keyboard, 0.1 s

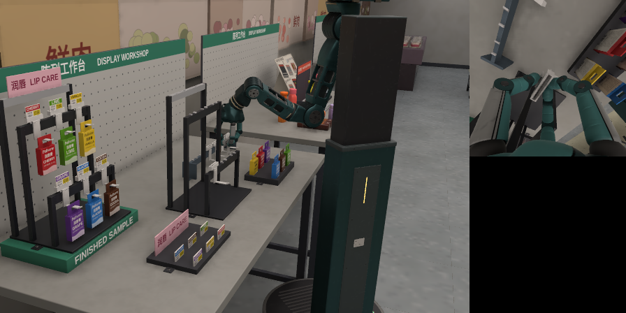R -5 555 1818, -7 100 6, 94 8 -34, 10, tips 0 -24 153, 7 4 148, -7 4 147. Base. Camera 700, 1 32 95, 100 -3 0

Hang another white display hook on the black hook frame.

> d14 r7 s17 l1 x10
